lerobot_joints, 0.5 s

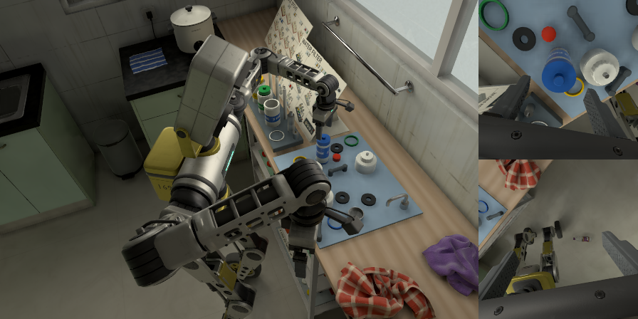R joints -16 138 44 92 -43 102 -146, 368 -270 479, 0 0 -100, 0 -100 0, 110. L joints 71 86 -72 117 -92 90 10, 347 390 180, 0 1 -100, -35 -94 0, 72. Torso joints 446. Base. Camera 412 -639 1158, -26 63 -74, 96 26 -12
{"right_j1.pos": -16.3, "right_j2.pos": 137.8, "right_j3.pos": 43.6, "right_j4.pos": 92.4, "right_j5.pos": -42.5, "right_j6.pos": 102.2, "right_j7.pos": -146.5, "right_grip.pos": 100, "left_j1.pos": 71.4, "left_j2.pos": 86.3, "left_j3.pos": -72.1, "left_j4.pos": 116.9, "left_j5.pos": -91.6, "left_j6.pos": 90.1, "left_j7.pos": 9.9, "left_grip.pos": 65, "t1.pos": 446.2, "forward.pos": 0.0, "left.pos": 0.0, "turn_left.pos": 0.0}

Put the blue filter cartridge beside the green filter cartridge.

{"right_j1.pos": -16.3, "right_j2.pos": 137.8, "right_j3.pos": 43.6, "right_j4.pos": 92.4, "right_j5.pos": -42.5, "right_j6.pos": 102.2, "right_j7.pos": -146.5, "right_grip.pos": 100, "left_j1.pos": 68.3, "left_j2.pos": 85.8, "left_j3.pos": -74.2, "left_j4.pos": 116.5, "left_j5.pos": -94.3, "left_j6.pos": 85.5, "left_j7.pos": 10.1, "left_grip.pos": 65, "t1.pos": 446.2, "forward.pos": 0.0, "left.pos": 0.0, "turn_left.pos": 0.0}
